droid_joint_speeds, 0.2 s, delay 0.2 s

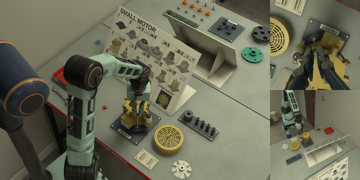R joints -39 18 -28 120 13 45 141, 421 99 179, 0 1 -100, -67 75 0, 9. Torso joints 428. Base. Camera -240 -492 1458, 46 42 -78, 69 -73 1

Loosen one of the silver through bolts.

[0.35, -0.05, 0.43, 0.00, -0.22, -0.03, -1.91, 1.00, 0.000, 0.000, 0.000, 0.00]
